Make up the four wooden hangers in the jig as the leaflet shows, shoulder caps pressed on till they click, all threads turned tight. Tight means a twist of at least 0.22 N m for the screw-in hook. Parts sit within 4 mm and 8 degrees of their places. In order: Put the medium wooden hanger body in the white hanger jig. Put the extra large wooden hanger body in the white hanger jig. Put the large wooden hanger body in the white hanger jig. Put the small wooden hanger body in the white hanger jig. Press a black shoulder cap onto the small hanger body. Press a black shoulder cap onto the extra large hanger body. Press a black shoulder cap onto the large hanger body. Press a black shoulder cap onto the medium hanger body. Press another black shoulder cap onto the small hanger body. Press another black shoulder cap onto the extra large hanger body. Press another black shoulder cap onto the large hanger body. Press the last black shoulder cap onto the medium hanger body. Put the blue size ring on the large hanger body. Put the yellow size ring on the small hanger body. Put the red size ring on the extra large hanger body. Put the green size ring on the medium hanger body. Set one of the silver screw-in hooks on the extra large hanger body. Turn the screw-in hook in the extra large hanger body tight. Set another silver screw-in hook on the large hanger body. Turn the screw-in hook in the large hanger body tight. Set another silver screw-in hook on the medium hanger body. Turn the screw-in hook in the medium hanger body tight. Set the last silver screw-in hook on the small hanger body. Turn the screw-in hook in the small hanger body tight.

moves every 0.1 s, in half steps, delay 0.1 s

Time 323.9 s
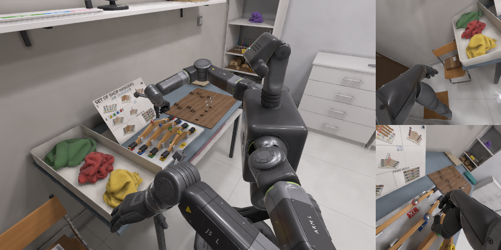C534 R454658503499600501524500597010t518530606i517565608m507544574r490540566l479539560e515594516 L463627323500600500598500482096t515512623i521394624m504394625r487393622l472396602e544595266

Rt501499501
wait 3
R502498503500456500500t500499500i500499500
R501494504500416500500e554480543
R503474505500418500500
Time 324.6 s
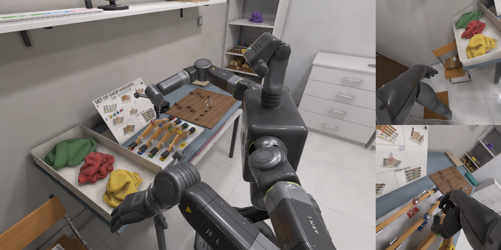C534 R454658503500600500513500599011t518529607i518565607m507544574r490540566l479539560e516594518 L463628323500600500598500482096t515512623i521394624m504394625r487393622l472396602e544595266

R504456502500440500500t500501500
R501466502500428500500
R498486501500404500500e576502547
R498498504500390500500e589510548
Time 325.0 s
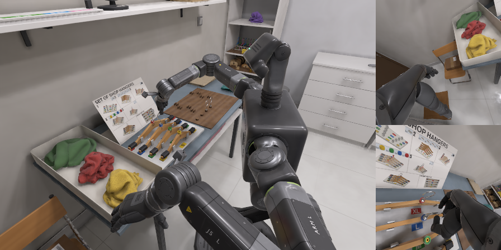C534 R454652503500600500459500591010t518529607i518565607m507544574r490540566l479539560e528590526 L463627323500600500598500482096t515512623i521394624m504394625r487393622l472396602e544595266

R498498504500388500500
R499500503498398501500
R498500501498406501500
R498500501498414501500
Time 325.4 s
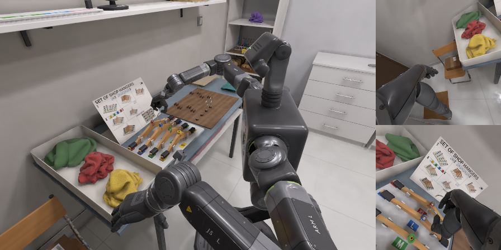C534 R454652504501600500407501536010t518529607i518565607m507544574r490540566l479539560e544593534 L464627324500600500598500482096t515512623i521394624m504394625r487393622l472396602e544594266

R498500501498418501500e520508508
R497500502498422501500
R497498502498424501500
R497498499500422500500e483524497
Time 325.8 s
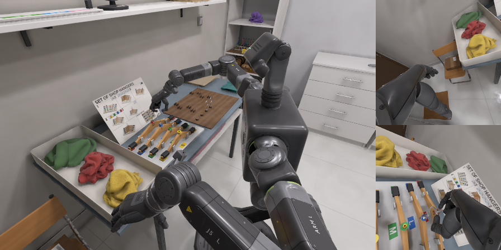C534 R453652504500600500403501477010t518529607i518565607m507544574r490540566l479539560e549595536 L464627323500600500598500482096t515512623i521394624m504394625r487393622l472396602e544595266

R499500498500422500500e468536493
R499502498500414500500e452544487
R499500498500400500500
R501502497500390500500
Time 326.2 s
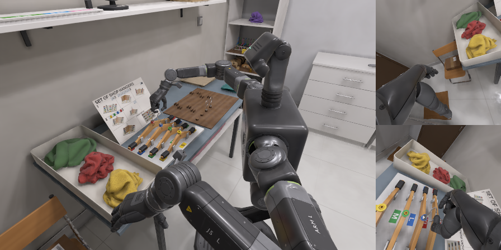C534 R453652503500600500431500428010t518529607i518565607m507544574r490540566l479539560e543602535 L464627324500600500598500482096t515512623i521394624m504394625r487393622l472396602e544595266

R498496497500386500500
R501510497500406500500
R501532497502444499500
R503538501502500499500e499510498
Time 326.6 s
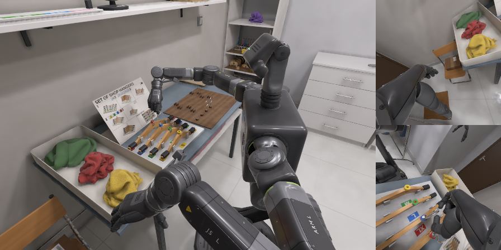C534 R453653503499600499499499400010t518530607i518565607m507544574r490540566l479539560e525606526 L463627323500600500598500482096t515512623i521394624m504394625r487393622l472396602e544595266

R502522503502558499500e552500532
R503502508503594501500e586492550
R503496505501606502500e593490547
R502496503499604503500
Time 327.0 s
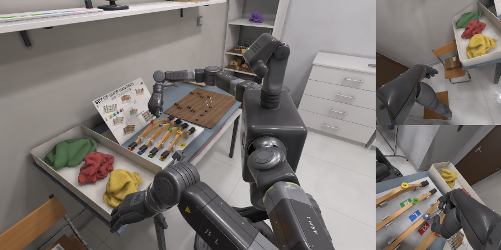C534 R453658503501600501472501404010t518530607i518565607m507544574r490540566l479539560e532607530 L463628324500600500598500482096t515512623i521394624m504394625r487393622l472396602e544595266

R501496502497596502500
R501496502498590501500
R502496499499584503500
R502496499499580503500t500500499
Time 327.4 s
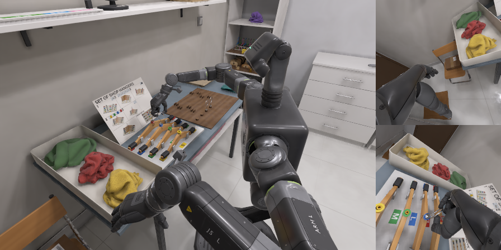C534 R453658504501600500416501445010t518529607i518565608m507544574r490540566l479539560e547604536 L464627324500600500598500482096t515512623i521394624m504394625r487393622l472396602e544594266

R502496499498578501500e509480503
R501498502500580500500
R500498500501580502500
R500498500500588500500
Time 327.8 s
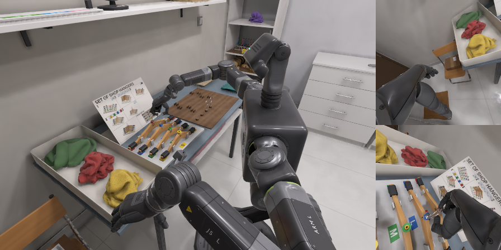C534 R454658504501600500400501499010t517529606i518565608m507544574r490540566l479539560e549601536 L464627324500600500598500482096t515512623i521394624m504394625r487393622l472396602e544595266

R503498501500598500500e446492481
R503498501500606500500
R502498499500608500500t501500500i500499500e415490461
R501500497500608500500
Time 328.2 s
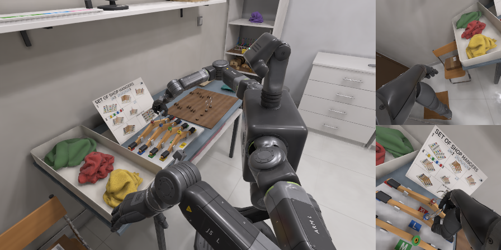C534 R454658504500600500422500562010t517529606i518565608m507544574r490540566l479539560e539600533 L464627324500600500598500482096t515512623i521394624m504394625r487393622l472396602e544595266

R502498499502610499500
R503500498501608497500e414502443
R504500495498606497500e421476438
R503498498499552498500e462462466
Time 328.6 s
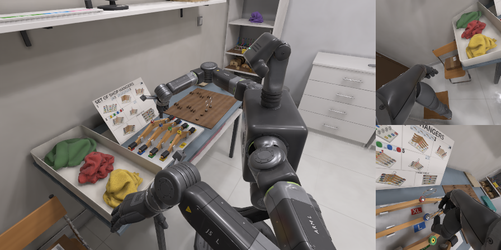C534 R454658504499600500488500599010t517529606i518564608m507544574r490540566l479539560e522600523 L463627323500600500598500482096t515512623i521394624m504394625r487393622l472396602e544595266

R503496501501472497500
R504484502501430497500t501501500
R504462502500438500500
R502462503500436500500t499500500i500501500
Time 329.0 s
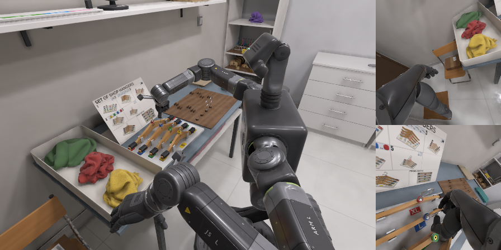C534 R454657503500600501486500599010t518529606i518564608m507544574r490540566l479539560e522594522 L463628323500600500598500482096t515512623i521394624m504394625r487393622l472396602e544595266

R499480503499412498500t499500500
R498494504499394498500
R498498504498388501500
R499500503498390501500e583510535
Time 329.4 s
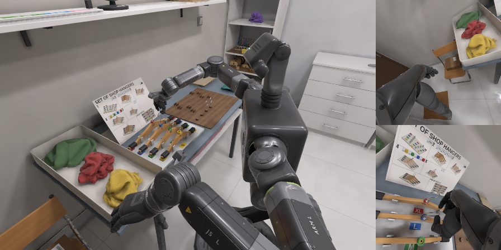C534 R454652503501600500433500574010t517530606i518565608m507544574r490540566l479539560e535594531 L463627323500600500598500482096t515512623i521394624m504394625r487393622l472396602e544595266

R498500501498400501500
R498498501498408501500
R497500499498416501500
R496500501498420501500
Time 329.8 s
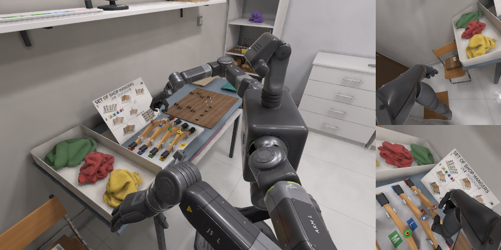C534 R454652504501600501400501510010t517530606i518565608m507544574r490540566l479539560e548596536 L464627323500600500598500482096t515512623i521394624m504394625r487393622l472396602e544595266

R497500502498422501500
R498498501498420501500
R499498498500418500500e470528492
R499500498500412500500e454542486
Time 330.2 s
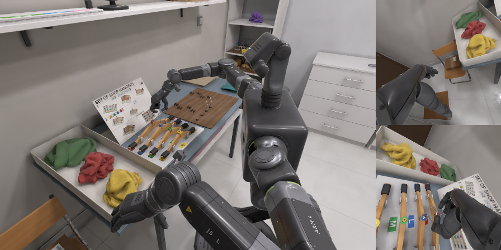C534 R453652504500600500415500448010t517530606i518565608m507544574r490540566l479539560e546601536 L464627324500600500598500482096t515512623i521394624m504394625r487393622l472396602e544594266

R499502498500400500500
R499502498500390500500
R498498497500386500500
R501508494500402500500
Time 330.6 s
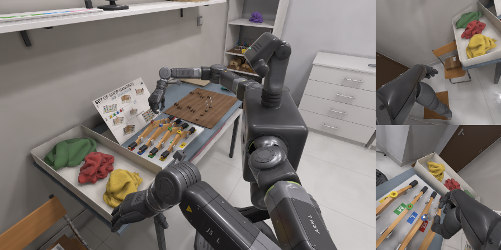C534 R453652503500600500462500408010t517530606i518565608m507544574r490540566l479539560e535606531 L464627324500600500598500482096t515512623i521394624m504394625r487393622l472396602e544594266

R502528496502440499500
R503536501502474499500
R502524503
hold
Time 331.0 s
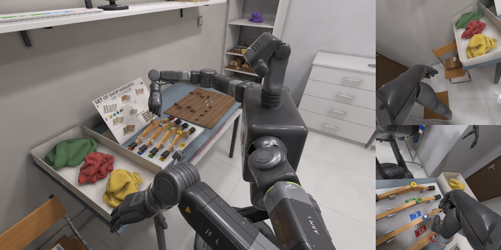C534 R453658503500600499509499400010t517530606i518565608m507544574r490540566l479539560e523609524 L463627323500600500598500482096t515512623i521394624m504394625r487393622l472396602e544594266

hold
R502498499
hold
R500498500500504500500
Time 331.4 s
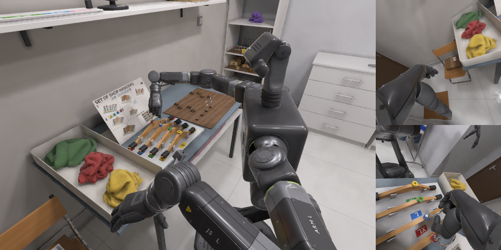C534 R453658503500600500509500400010t517530606i518565608m507544574r490540566l479539560e523609524 L463627323500600500598500482096t515512623i521394624m504394625r487393622l472396602e544594266

R499498503500538500500
R499498503501580502500e572494548
R503498505501602502500
R505496504498606501500i500499500
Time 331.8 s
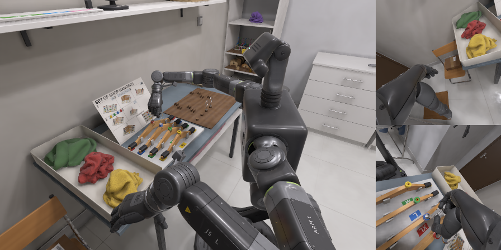C534 R452658503500600501481501402010t517530606i518565608m507544574r490540566l479539560e530609528 L463628323500600500598500482096t515512623i521394624m504394625r487393622l472396602e544595266

R502496503498600501500t501500500
R501496502499592503500
R501496502499586503500
R503496501499582503500t501500500e534482511
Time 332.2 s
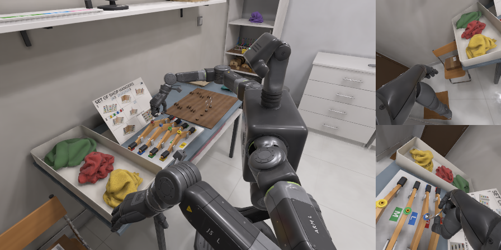C534 R453658503501600501422501438010t517529606i518565608m507544574r490540566l479539560e545607535 L464627324500600500598500482096t515512623i521394624m504394625r487393622l472396602e544595266

R503498501498580501500
R502498499498582501500t501500500
R500498500498586501500
R500498500500592500500
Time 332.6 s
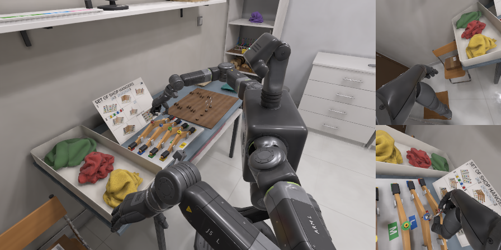C534 R454658504500600500400500492010t517529606i518565608m507544574r490540566l479539560e550604537 L464627324500600500598500482096t515512623i521394624m504394625r487393622l472396602e544595266

R501498502500600500500
R502498499500604500500t501500500
R502498499500608500500
R502500499502608499500e413502458
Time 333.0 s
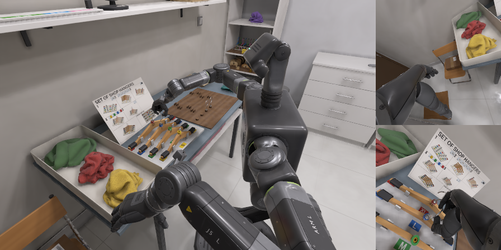C534 R454658504500600499418500558010t517529607i518565608m507544574r490540566l479539560e541605534 L464627324500600500598500482096t515512623i521394624m504394625r487393622l472396602e544595266

R502500499501608497500
R502500496501608497500e413494444
R504502495501608497500i499499499e417472440
R502498496501576497500e445450455
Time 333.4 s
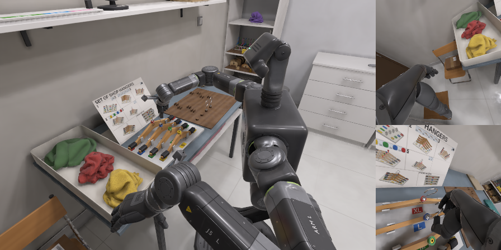C534 R454659503499600499482500598010t517529607i518565608m507544574r490540566l479539560e524605524 L463627323500600500598500482096t515512623i521394624m504394625r487393622l472396602e544595266

R500496500501496497500e497454495
R501488502501436497500t502500500e538464527
R505468504502432499500t501500500
R502458503500438500500t499500500i500501500
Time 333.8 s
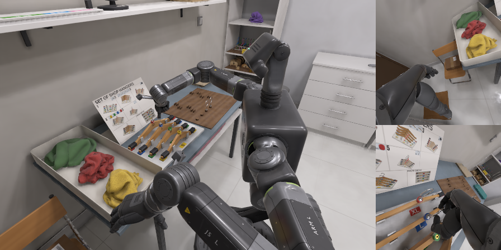C534 R454657503500600501484499599010t519529606i518564607m507544574r490540566l479539560e523595524 L463627323500600500598500482096t515512623i521394624m504394625r487393622l472396602e544595266

R499474503499420498500
R499492503499398498500
R499498503500388500500
R499498503498388501500
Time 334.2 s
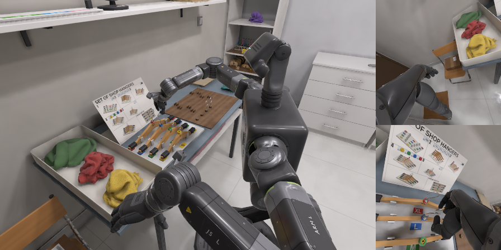C534 R454653503501600500438500578010t517529606i518565607m507544574r490540566l479539560e534595530 L463627323500600500598500482096t515512623i521394624m504394625r487393622l472396602e544595266

R499498503498396501500
R497498502498402501500
R497500499498410501500
R496500501498416501500e512502504
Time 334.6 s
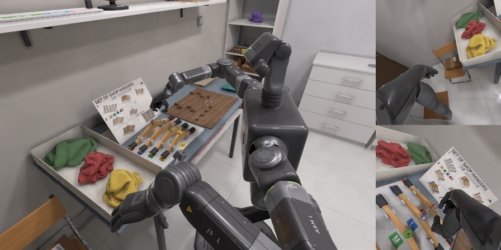C534 R454652503501600501401501513010t517529606i518565607m507544574r490540566l479539560e548599536 L464627324500600500598500482096t515512623i521394624m504394625r487393622l472396602e544595266

R497500502498418501500
R498498501498418501500
R499498498500420500500
R497498499500414500500e454536486
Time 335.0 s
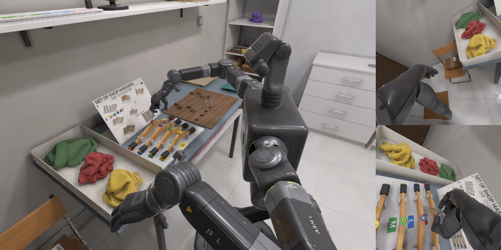C534 R453652503500600500411500455010t517529606i518565607m507544574r490540566l479539560e548600536 L464627323500600500598500482096t515512623i521394624m504394625r487393622l472396602e544595266

R499500498500402500500
R501504497499390498500
R499500496500386500500
R499506496500398500500
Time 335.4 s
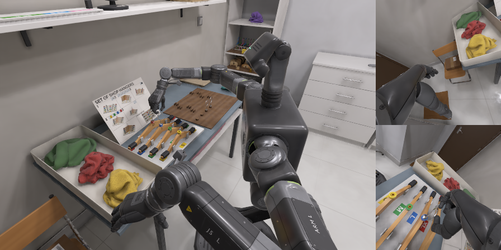C534 R453653503500600500459500409010t517529607i518565607m507544574r490540566l479539560e536606532 L464627324500600500598500482096t515512623i521394624m504394625r487393622l472396602e544594266

R501526497502438499500
R502538499502486499500
R502526503502544499500e537504525
R503506508503584501500e576492547
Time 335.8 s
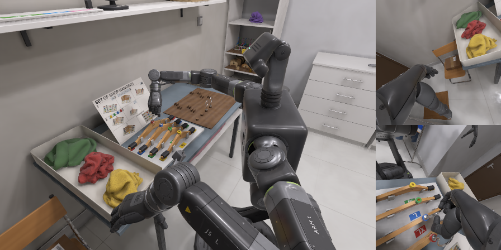C534 R453657502500600500505500400010t517529606i518565607m507544574r490540566l479539560e524609524 L463628323500600500598500482096t515512623i521394624m504394625r487393622l472396602e544594266

R505496507501598502500e587490549
R502496503499600503500e586488540
R501498502498598501500i500499501
R501496502499588503500t501500500
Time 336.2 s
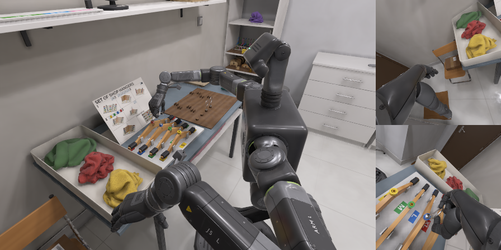C534 R453659503501600501444501417011t517529607i518565607m507544574r490540566l479539560e540607533 L464627324500600500598500482096t515512623i521394624m504394625r487393622l472396602e544595266

R501496502499564503500
R500496500499540503500i500499500
R500498500498530501500
R500498500500526500500t501501499
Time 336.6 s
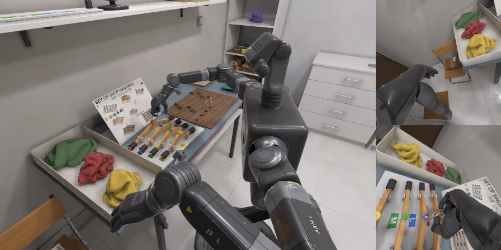C534 R453658504500600500412500453011t517529607i518565608m507544574r490540566l479539560e548605536 L464627323500600500598500482096t515512623i521394624m504394625r487393622l472396602e544594266

R501498502500526500500
R501498502500526500500i499499499
R502498499500528500500
R502498499500538500500t501501500e500490500
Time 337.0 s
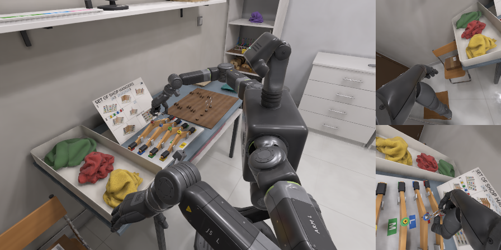C534 R453658504500600500404500470010t517529606i517564608m507544574r490540566l479539560e549605537 L463627324500600500598500482096t515512623i521394624m504394625r487393622l472396602e544594266

R503498501500558500500
R503498501500576500500e485488496
R502498499500588500500i500500499
R502498499500596500500
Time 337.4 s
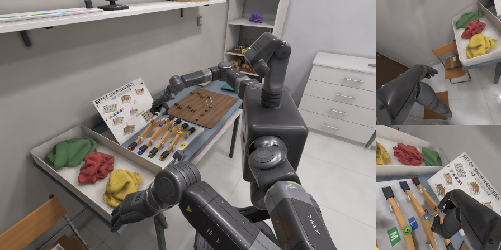C534 R454659504500600500400500509010t517529607i518564608m507544574r490540566l479539560e549603536 L464627324500600500598500482096t515512623i521394624m504394625r487393622l472396602e544595266

R502498499500602500500e431494475
R502498499500604500500t501501499
R502498499502602499500
R502500496502594499500
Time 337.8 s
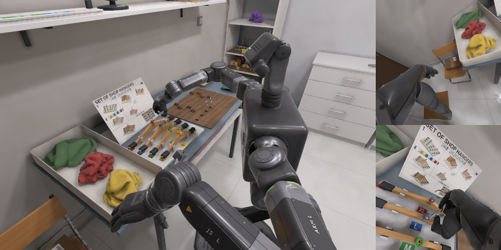C534 R454658504499600500430500572010t518529607i518565607m507544574r490540566l479539560e536602532 L464627323500600500598500482096t515512623i521394624m504394625r487393622l472396602e544595266

R501498497502562499500e447498469
R502498499i500500501
hold
hold
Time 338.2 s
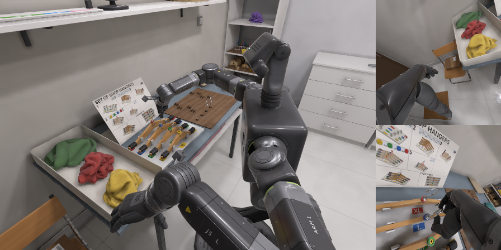C534 R454658504499600501469499595010t517530606i518565608m507544574r490540566l479539560e526602526 L463627323500600500598500482096t515512623i521394624m504394625r487393622l472396602e544595266

Ri499499500
R500498500499502498500
R502498499499510498500t501500500
R502498499498518501500
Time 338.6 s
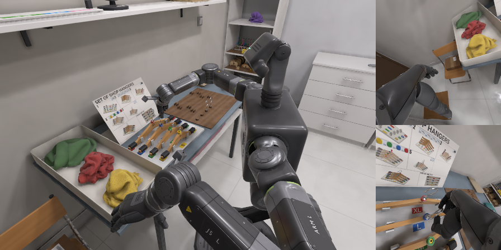C534 R454658504500600501469499595010t517530606i517565608m507544574r490540566l479539560e526602526 L463627323500600500598500482096t515512623i521394624m504394625r487393622l472396602e544595266

R502500499498524501500
R499500498500524500500i500499499
R500498500500524500500
R502498499500524500500t502500500
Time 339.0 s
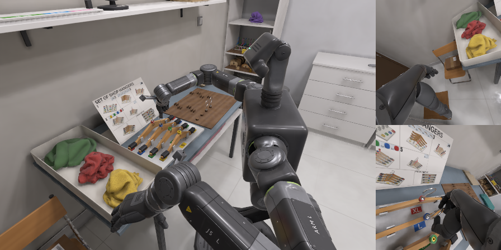C534 R454658503500600500483500599010t517529606i517565608m507544574r490540566l479539560e523603524 L463627323500600500598500482096t515512623i521394624m504394625r487393622l472396602e544595266

R502498499500524500500i500499500e484490487
R502498499500524500500e483476485
R500498500500524500500e481472484
R500498500499524498500t503500500e481478484
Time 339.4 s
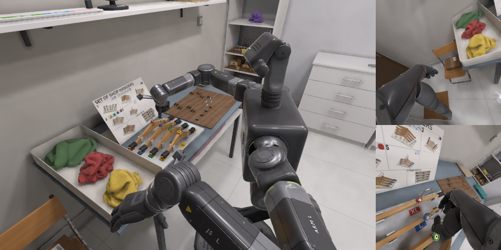C534 R454658503500600500502500600010t517529606i518565608m507544574r490540566l479539560e519600520 L463627323500600500598500482096t515512623i521394624m504394625r487393622l472396602e544595266

R500498500499524498500e480480482
R502498499500524500500i499498500e484480484
R502498499500524500500e482476481
R502498499500522500500t504501500
